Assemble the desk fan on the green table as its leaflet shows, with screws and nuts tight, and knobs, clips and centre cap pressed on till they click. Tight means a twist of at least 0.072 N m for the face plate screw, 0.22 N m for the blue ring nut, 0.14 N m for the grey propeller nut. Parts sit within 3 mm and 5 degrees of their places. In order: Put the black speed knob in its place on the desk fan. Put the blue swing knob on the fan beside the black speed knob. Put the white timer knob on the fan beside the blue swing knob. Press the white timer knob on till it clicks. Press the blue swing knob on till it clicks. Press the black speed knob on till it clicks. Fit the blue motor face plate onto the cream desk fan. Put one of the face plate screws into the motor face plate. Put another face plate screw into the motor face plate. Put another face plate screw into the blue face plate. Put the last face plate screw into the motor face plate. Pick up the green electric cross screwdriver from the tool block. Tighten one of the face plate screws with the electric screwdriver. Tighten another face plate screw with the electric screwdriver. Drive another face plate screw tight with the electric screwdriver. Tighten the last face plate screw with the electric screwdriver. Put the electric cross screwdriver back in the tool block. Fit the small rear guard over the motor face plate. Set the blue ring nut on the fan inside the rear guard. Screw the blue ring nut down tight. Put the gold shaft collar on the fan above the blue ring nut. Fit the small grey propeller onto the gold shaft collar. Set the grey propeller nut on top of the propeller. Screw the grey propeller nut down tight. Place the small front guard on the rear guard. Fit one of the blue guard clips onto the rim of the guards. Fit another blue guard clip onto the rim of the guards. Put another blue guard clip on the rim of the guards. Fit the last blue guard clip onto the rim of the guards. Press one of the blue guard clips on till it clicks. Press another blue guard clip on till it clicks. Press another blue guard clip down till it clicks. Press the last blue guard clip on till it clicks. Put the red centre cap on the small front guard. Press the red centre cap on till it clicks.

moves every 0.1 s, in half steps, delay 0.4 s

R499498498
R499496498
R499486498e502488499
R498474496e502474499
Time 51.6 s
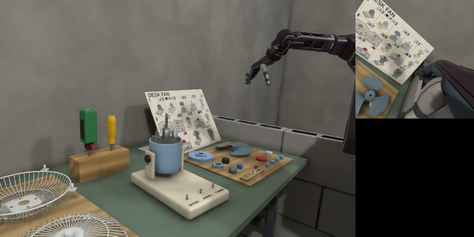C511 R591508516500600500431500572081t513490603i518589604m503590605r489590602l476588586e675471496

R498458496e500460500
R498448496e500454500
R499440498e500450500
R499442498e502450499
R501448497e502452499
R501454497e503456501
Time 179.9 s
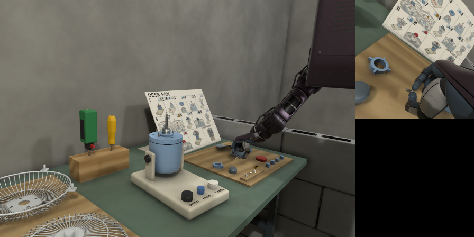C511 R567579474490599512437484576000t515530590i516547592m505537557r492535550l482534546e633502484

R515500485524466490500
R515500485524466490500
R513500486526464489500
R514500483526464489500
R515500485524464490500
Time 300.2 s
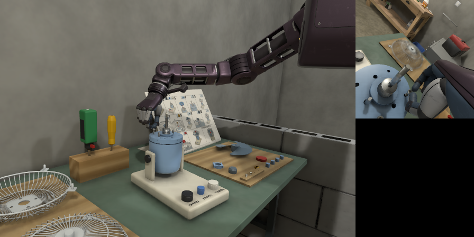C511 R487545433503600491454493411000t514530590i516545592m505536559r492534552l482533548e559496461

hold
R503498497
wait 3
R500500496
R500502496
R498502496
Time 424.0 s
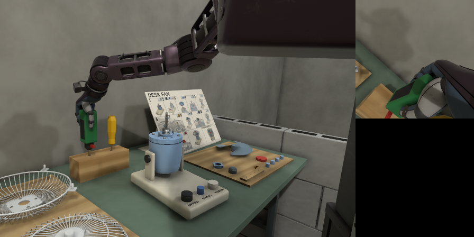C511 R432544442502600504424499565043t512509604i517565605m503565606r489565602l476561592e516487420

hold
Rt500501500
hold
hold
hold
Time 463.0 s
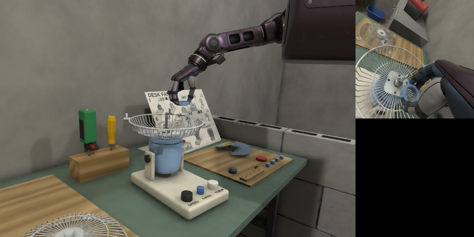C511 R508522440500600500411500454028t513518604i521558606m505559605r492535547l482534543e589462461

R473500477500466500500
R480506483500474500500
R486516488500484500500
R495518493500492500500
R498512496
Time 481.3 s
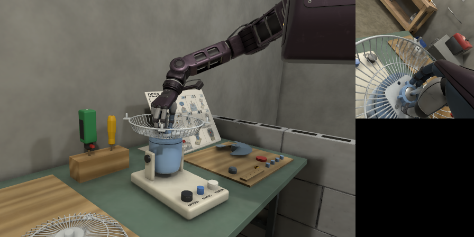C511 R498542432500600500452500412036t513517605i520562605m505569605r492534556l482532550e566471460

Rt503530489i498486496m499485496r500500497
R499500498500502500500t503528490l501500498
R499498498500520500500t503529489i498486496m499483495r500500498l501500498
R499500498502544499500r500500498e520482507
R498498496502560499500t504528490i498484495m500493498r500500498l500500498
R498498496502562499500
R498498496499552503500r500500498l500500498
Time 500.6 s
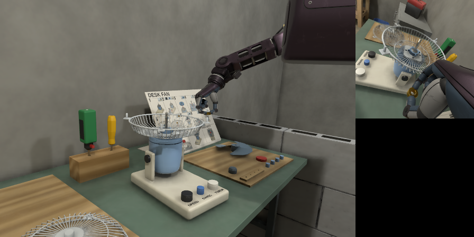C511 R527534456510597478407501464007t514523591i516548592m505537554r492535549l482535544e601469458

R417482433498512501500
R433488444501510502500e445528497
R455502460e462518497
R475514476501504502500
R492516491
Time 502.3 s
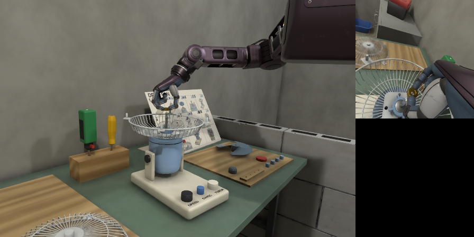C511 R497530432506597476403500478007t514523591i516548592m505537554r492535549l482535544e582483457

hold
hold
hold
R501500497
hold
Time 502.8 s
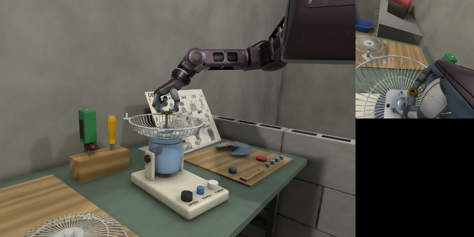C511 R497532432506597476403500478007t514523591i516548592m505537554r492535549l482535544e582483457

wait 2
R501498497
R501500497
hold
R501504497
R501504497
R501506497
R499506498
R499510498
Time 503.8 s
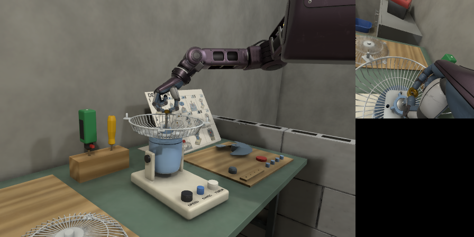C511 R497531432506597476403500478007t514523591i516548592m505537554r492535549l482535544e582483457

R499510498
R501512497
R501512497
R500512496
R499512498
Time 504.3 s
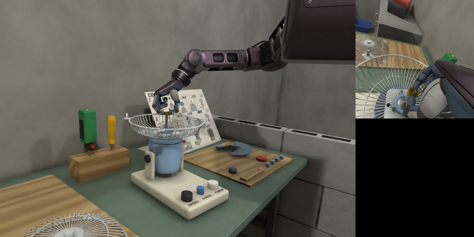C511 R497534432506597476403500478007t514523591i516548592m505537554r492535549l482535544e582484457

R499512498
R501512497
R501512497
R501512497
R499512498
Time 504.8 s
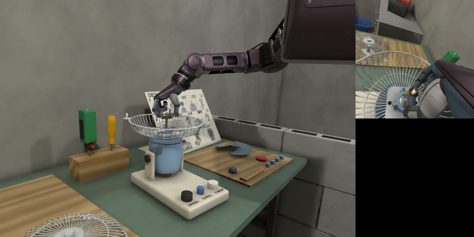C511 R497537432506597476403500478007t514523591i516548592m505537554r492535549l482535544e582485456

R499512498
R499512498
R501512497
R501512497
R501510497
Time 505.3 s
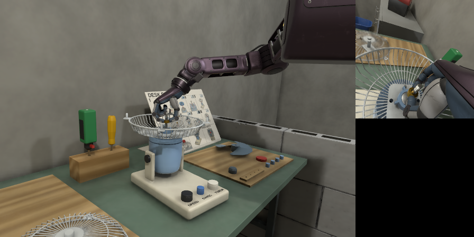C511 R497540432506597476403500478007t514523591i516548592m505537554r492535549l482535544e582487456

R499510498
R499508498
R501506497
R501504497
hold
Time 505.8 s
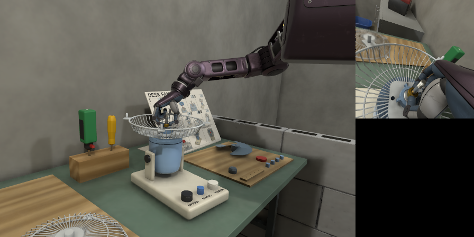C511 R497542432506597476403500478007t514523591i516548592m505537554r492535549l482535544e582488455

hold
hold
Rt500501499i500495498
Rt500501500i500499500
Rt500498500i500502500
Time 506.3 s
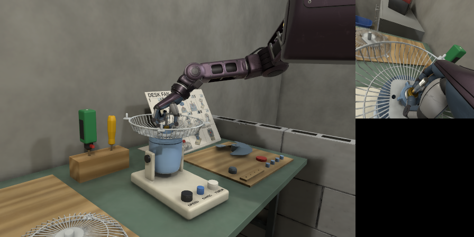C511 R497544432506597476403500478007t514523591i516548592m505537554r492535549l482535544e582488455

Rt500496501i500504500
Rt499493499i499509499m500500501r500500501l500500501
Rt499491501i499514499m500499504l500498502
Rt500498499i499511499m500499506r500500502l500498503
Ri499504500m500499506r500498503l500499502
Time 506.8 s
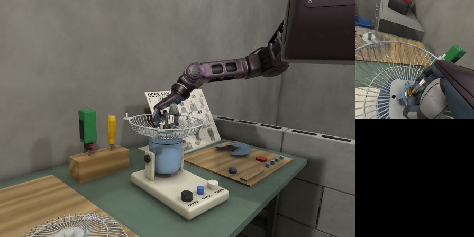C511 R497543432506597476403500478010t514521591i515550592m505537554r492535549l482535544e582488455

Rt500503499m500500505r500498503
Rt500502500r500498503l500500501
R499492498r500500502l500500501
R499474498l500500501
R499454498r500501502l501500503
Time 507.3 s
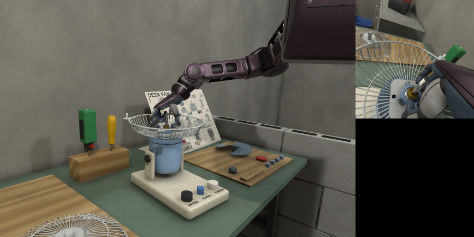C511 R497544432506597476403500478020t514517590i514562592m505536561r492533552l482533547e582488455

R498440496
R500438496l500500501
R499446498l500500501
R501462497
R499478498
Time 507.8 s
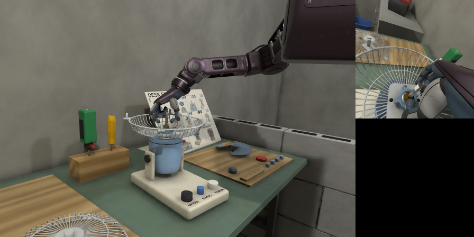C511 R497537432506597476403500478018t514518591i514561592m505536562r492533555l482533550e582486456

hold
hold
hold
hold
Rt500497505i500504506m500500506
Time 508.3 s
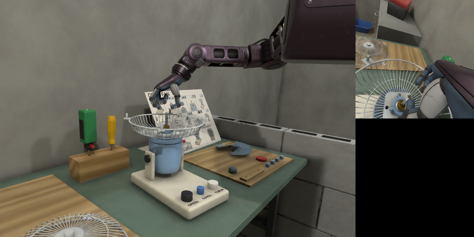C511 R497528432506597476403500478018t514518591i514561592m505536562r492534555l482533551e583482457

Rt500489511i501514512m499504521
Rt500478513i502523512m499524538
Rt500476508i505522506m501544536
Rt499482502i503510501m502544522
Ri503503500m500529506
Ri502502500m500517500
hold
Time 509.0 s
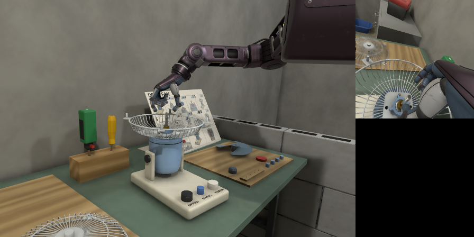C511 R497529432506597476403500478048t514503604i515582605m505546592r492534555l482533551e583482457

R502498499t500508501i501494501m500493500
R513490510502508499500t500516501i501488501m500488500
R526480526502516499500i501489500
R544466547503528497500t500511500i500494499m500490500
R558458560505536496500i500494499m500495500
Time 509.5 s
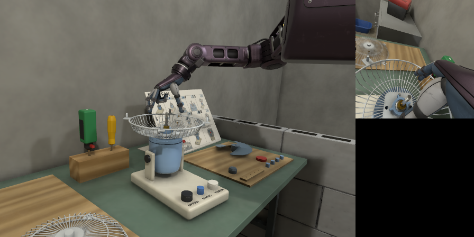C511 R497529432506597476403500478081t513490603i519588605m505589605r492534555l482533551e583482457

R566454568507540495500i500496500m500495500
R569452571507542495500i500496500
R567452571505542496500t500504500i500501500l500500499
R568452573505542496500t499500500i500499500
R568454573507542495500
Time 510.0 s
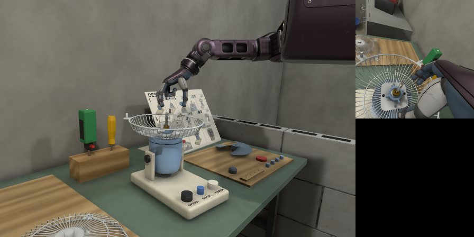C511 R506522442503597478400502497053t513508605i520573606m505572606r492534555l482533551e596471459

R568456573507542495500t500498500
R567468570507542495500
R565482570505542496500e537442474
R565500572507542495500e531458476
R566516574507544495500
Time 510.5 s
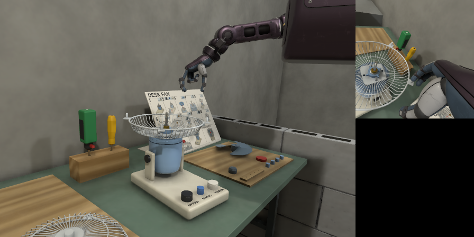C511 R522511460499598482405505531050t512509605i520571606m505571606r492534555l482533550e611450455

R565540572507542495500
R564560568507542495500
R560578566507538495500
R557588563507536495500
R554594560506536498500
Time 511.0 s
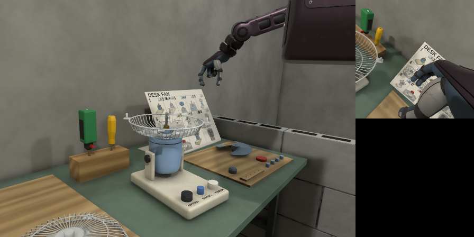C511 R538510477497599487422506562050t513508605i520571606m505571606r492534555l482533550e617440450

R554596560506536498500
R554596560507536495500
R554596560507534495500
R553596558507536495500
R553594558507534495500
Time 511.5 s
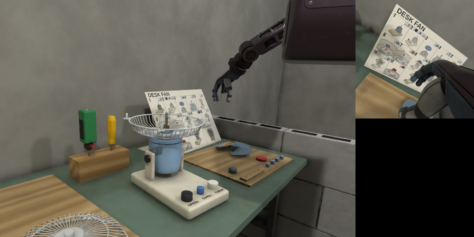C511 R552529493497600492445505583050t513508605i520571606m505571606r492534555l482533550e615447452

R550592557507534495500
R548588556505532496500
R542580547506530498500
R534568540506524498500
R521556524504516498500
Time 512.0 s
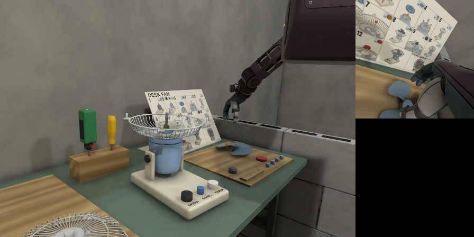C511 R566552508498600497470503595050t513508605i520571606m505571606r492534555l482533550e609461456

R508544509
R500526500
hold
hold
hold
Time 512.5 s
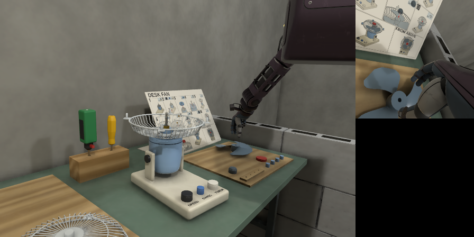C511 R575568517499600499489501599050t513508605i520571606m505571606r492534555l482533550e601475456

R498510496
R500522496
R501534497
R499536498502502499500
R499532498
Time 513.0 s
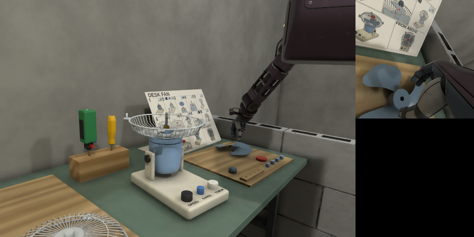C511 R575571518500600500490500599050t513508605i520571606m505571606r492534555l482533550e600477456

R498522496
R501512497
hold
hold
hold
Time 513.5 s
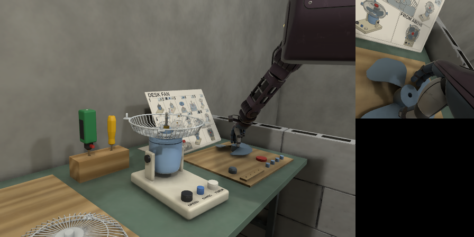C511 R575579518500600500490500600050t513508605i520571606m505571606r492534555l482533550e597484454

Rt500505500i500496500m500495500
hold
Ri500496500m500495500
Rt500504500i500495500m500494500
Rt500504500i500495500m500494500
Rt499504500i500494500m500494500
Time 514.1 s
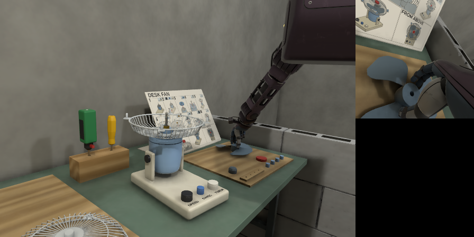C511 R575579518500600500490500600044t513511605i520568606m505567606r492534555l482533550e596485454

Rt499504500i500494500m500494500
R498498496t499500500i500494500m500499500
Rt500501499i500499499m500498499
Rt501512498i499495499m500494498r500500499
Rt502523494i499492497m500489496r500500498l500500498
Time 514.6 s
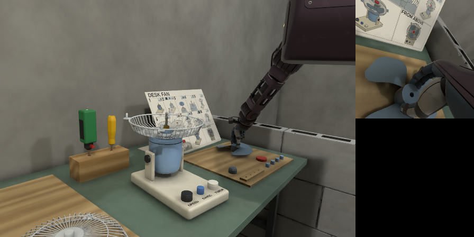C511 R575579518500600500490500600034t513514605i520561606m505561606r492534555l482533550e596485454

Rt503529492i498487497m500486495r500500497l501500498
R499494498
R498474496i498487497m499485495r500500498l501500498
R497450493500498500500r500500498
R484426477500488500500r500500498l500500498
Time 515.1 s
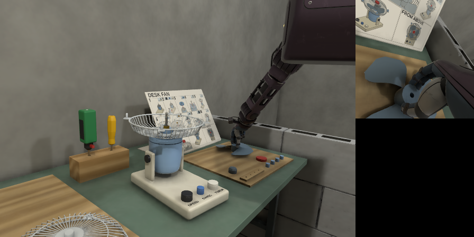C511 R575579518500600500490500600031t513516604i520559605m505560605r492534553l482533548e596485454

R466412460500478500500
R450406443500468500500r500500498l500500498
R441408434498464501500
R439412428498460501500
R437414429498460501500t501528491r499501498l500501499
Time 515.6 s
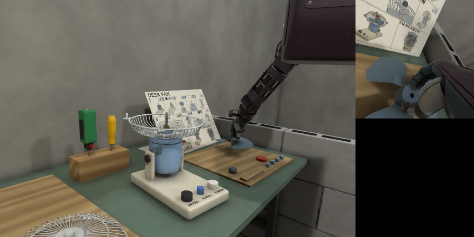C511 R572568514500600500484500599030t513516604i519558605m505559606r492533551l483533546e603473456

R437412429498460501500
R436412427498460501500
R436412427498460501500e527458486
R436412427500458500500t501527492i499487496r500501499l500501499e522464486
R435416428500458500500e513470490
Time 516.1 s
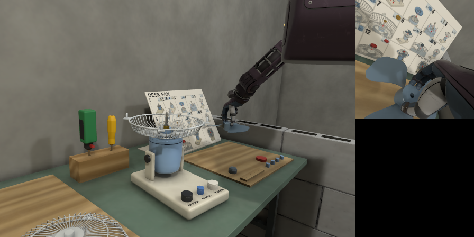C511 R558547499500600500455500589030t513516604i519559605m505559606r492534548l482534544e611456455

R434424426498458501500
R430434423498456501500
R430444423498456501500
R430458423498456501500
R430468423498456501500
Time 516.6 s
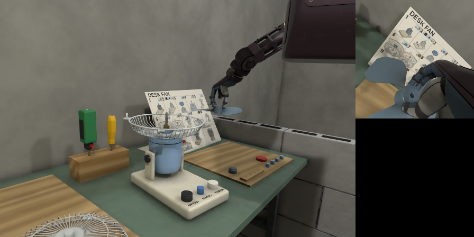C511 R543527483500600501429500570030t512516604i520558605m505559606r492535547l482535543e615447452

R430480421500456500500
R430486421500456500500i498491498m500485494r500501500
R430492421500456500500
R432496422498458501500
R432500422498458501500m501483493
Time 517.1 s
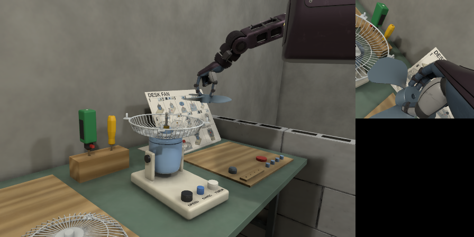C511 R527517465500600500409500541028t512517604i520555604m504560606r492535547l482535543e612450454

R432500422498456501500
R433500424500458500500
R435498428500460500500
R442498435500464500500
R452502444500470500500
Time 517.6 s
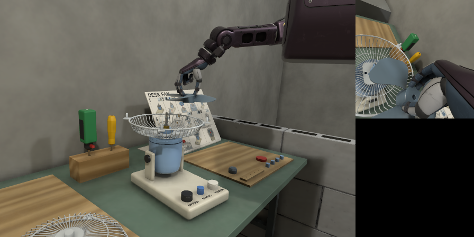C511 R511517447500600500400500506028t512517604i520555605m505560606r492536547l482535543e600465458

R469512463501480502500
R484520477501488502500
R493518490
hold
hold
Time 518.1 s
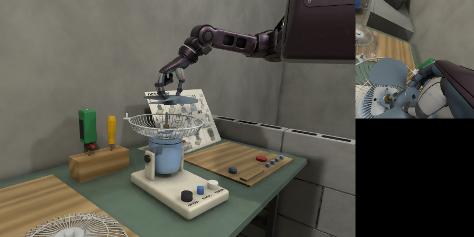C511 R499517433500600500402500479028t512517604i520555605m506560606r492536547l482535543e584477459

hold
R501498497
R501500493504500500500
R502500490508500503500
R503502486510500504500
R505502485511500506500t503526492i499493498
R502506488508500503500
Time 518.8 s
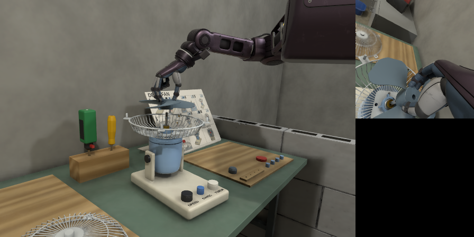C511 R498520432500600500403500477028t512517604i520555605m506560606r492536547l482535543e584479458

R501508493
R499512498
R499512498
R499512498
R501512497
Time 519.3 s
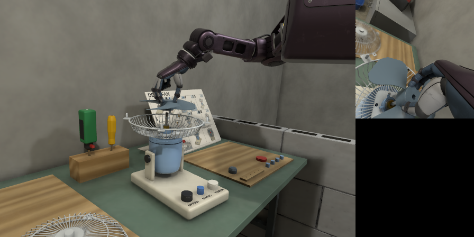C511 R498521430497600507403498477028t513517604i520555605m506560606r492536547l482535543e584480458

R501512497
R501512497
R501512497
R501512497
R499512498
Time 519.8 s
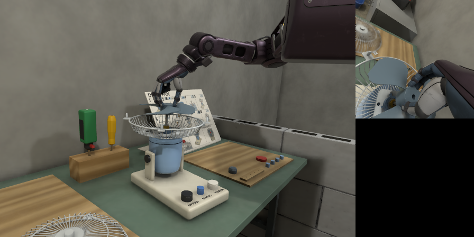C511 R498524430497600507403499477028t513517604i520555605m506560606r492536547l482535543e584481457

R501512497
R501512497
R501512497
R501512497
R501512497
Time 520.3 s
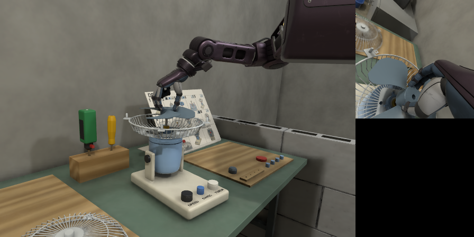C511 R498527430497600507403499477028t513517604i520555605m506560606r492536547l482535543e584482457

R501512497
R501512497
R501512497i499494498m499482492
R501512497
R501510497
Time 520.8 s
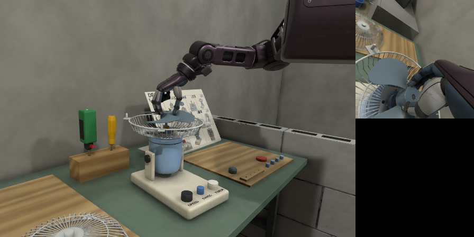C511 R498530430497600507403499477028t513517604i520555605m506560606r492536547l482535543e585484457

hold
R501502497
hold
hold
Rt501514497i499497499m499491497
